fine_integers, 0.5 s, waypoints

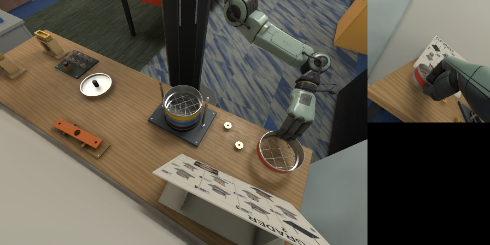R 691 198 81, 33 -27 -91, 70 -57 43, 0, tips 21 47 148, 27 66 150, 6 63 150, -16 69 145. Base. Camera 868 -249 656, -48 12 -87, 23 97 0
69064,19814,8089,24714,11692,2650,0,2123,4731,14773,2728,6576,14958,553,6285,14955,-1560,6924,14511,0,0,0

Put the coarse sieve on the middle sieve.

65149,14279,15754,25064,10451,2393,0,2010,6229,14167,2658,5361,14452,609,5792,14658,-1621,6741,14432,0,0,-3
